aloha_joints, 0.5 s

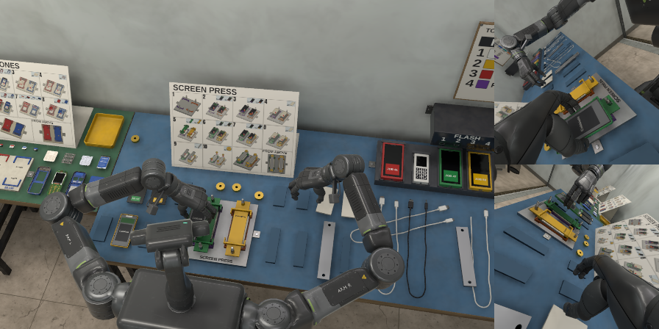R joints 90 55 -71 84 116 -80 -57, 523 -250 69, 1 3 -100, 9 100 3, 56, tips 15 11 125, 23 82 125, 6 83 125, -10 40 66, -21 39 59. L joints 89 46 -68 118 104 -71 -20, 393 73 83, 0 -2 -100, 0 100 -2, 54, tips 14 -12 124, 25 -81 125, 7 -81 125, -10 -43 56, -22 -42 51. Torso joints 199. Base. Camera -438 -334 1635, 55 15 -82, 19 -98 -6
[1.549, 0.808, -1.184, 2.052, 1.813, -1.233, -0.348, 0.56, 0.014, -0.012, 0.124, 0.025, -0.081, 0.125, 0.007, -0.081, 0.125, -0.010, -0.043, 0.056, -0.022, -0.042, 0.051, 1.576, 0.956, -1.237, 1.461, 2.025, -1.401, -0.989, 0.59, 0.015, 0.011, 0.125, 0.023, 0.082, 0.125, 0.006, 0.083, 0.125, -0.010, 0.040, 0.066, -0.021, 0.039, 0.059, 0.199, 0.000, 0.000, 0.000]

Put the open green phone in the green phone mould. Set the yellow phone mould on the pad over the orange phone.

[1.508, 0.741, -1.224, 2.028, 1.725, -1.186, -0.326, 0.40, 0.016, -0.021, 0.123, 0.024, -0.077, 0.125, 0.006, -0.075, 0.124, -0.010, -0.042, 0.056, -0.022, -0.042, 0.051, 1.555, 0.917, -1.215, 1.186, 2.016, -1.494, -1.177, 0.59, 0.015, 0.011, 0.125, 0.023, 0.082, 0.125, 0.006, 0.083, 0.126, -0.010, 0.040, 0.066, -0.021, 0.039, 0.059, 0.199, 0.000, 0.000, 0.000]
